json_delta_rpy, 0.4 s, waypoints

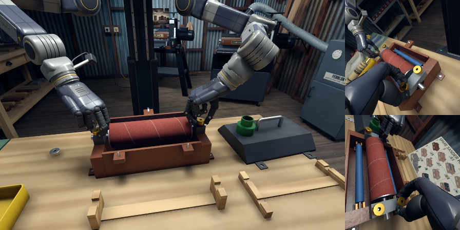R 485 -155 117, 0 -1 -100, 67 74 0, 17, tips 14 30 124, 24 62 126, 6 63 125, -10 43 56, -22 42 51. L 487 147 119, 0 0 -100, 35 94 0, 18, tips 16 -31 124, 24 -63 126, 6 -64 125, -10 -43 56, -22 -42 51. Base. Camera 936 -27 397, -86 16 -48, 19 98 0

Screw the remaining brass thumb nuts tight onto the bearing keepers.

{"right": {"position": {"x": -0.5, "y": 0.2, "z": 0.4}, "rotation": {"roll": 0.2, "pitch": 0.4, "yaw": -21.2}, "grip": 0.03, "thumb": {"thumb_x": 3.3, "thumb_y": 16.5, "thumb_z": -5.0}, "index": {"index_x": -2.1, "index_y": -10.8, "index_z": -3.7}, "middle": {"middle_x": -0.3, "middle_y": -7.9, "middle_z": -3.1}, "ring": {"ring_x": -0.5, "ring_y": -0.5, "ring_z": 0.6}, "little": {"little_x": 0.4, "little_y": 0.0, "little_z": -0.1}}, "left": {"position": {"x": 1.0, "y": -0.4, "z": 0.2}, "rotation": {"roll": 0.2, "pitch": 0.0, "yaw": -21.3}, "grip": 0.03, "thumb": {"thumb_x": 0.0, "thumb_y": -16.1, "thumb_z": -5.0}, "index": {"index_x": -1.5, "index_y": 9.1, "index_z": -3.0}, "middle": {"middle_x": 0.0, "middle_y": 6.6, "middle_z": -2.3}, "ring": {"ring_x": -0.5, "ring_y": 0.4, "ring_z": 0.4}, "little": {"little_x": 0.7, "little_y": 0.9, "little_z": 0.8}}}
